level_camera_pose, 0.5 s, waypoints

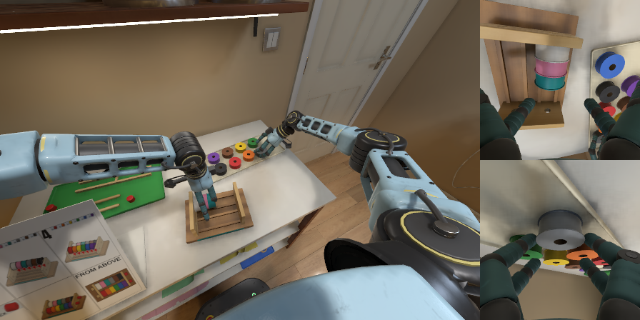R 97 541 575, -60 79 12, -20 0 -98, 55, tips 18 -35 131, 19 36 131, -19 35 131, -19 -35 131. L -115 468 293, 2 99 17, -35 -15 92, 112, tips 19 92 116, 19 -95 112, -19 -42 131, -19 41 131. Base. Camera 1362, 0 74 68, 100 0 0
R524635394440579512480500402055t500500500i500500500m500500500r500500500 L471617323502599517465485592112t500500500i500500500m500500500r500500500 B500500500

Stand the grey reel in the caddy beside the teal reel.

R521620391436577510472489405037t500511498i500484498m500485498r500515498 L480606336523591533446484583112i500501501
